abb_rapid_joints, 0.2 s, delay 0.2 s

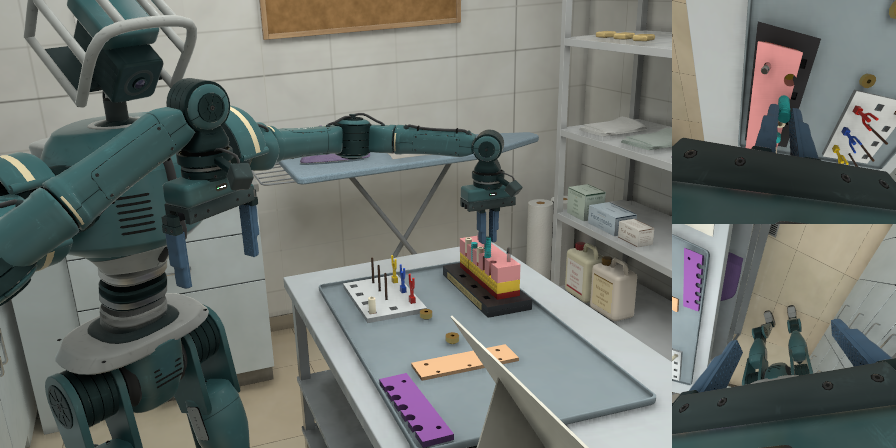R joints 96 34 -65 106 -76 115 -103, 396 -129 1229, 0 0 -100, 0 -100 0, 110. L joints 57 79 -58 60 85 -86 -58, 396 649 1005, 0 -1 -100, -61 -79 0, 15. Torso joints 492. Base. Camera 1065 -689 1573, -60 73 -33, 78 62 -6
T_ROB_R: MoveAbsJ [96.4,33.7,-65.3,106.0,-76.0,115.3,-103.3], vmax, fine, tool0;
T_ROB_R: g_MoveTo 110.0;
T_ROB_L: MoveAbsJ [57.3,78.6,-58.4,60.1,85.3,-86.4,-57.5], vmax, fine, tool0;
T_ROB_L: g_MoveTo 14.6;
Set_torso [491.7];
Set_base [0.0,0.0,0.0];

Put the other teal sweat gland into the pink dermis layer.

T_ROB_R: MoveAbsJ [96.4,33.6,-65.3,105.9,-76.0,115.3,-103.3], vmax, fine, tool0;
T_ROB_L: MoveAbsJ [57.0,78.4,-58.5,60.0,85.4,-86.1,-57.4], vmax, fine, tool0;
T_ROB_L: g_MoveTo 8.7;
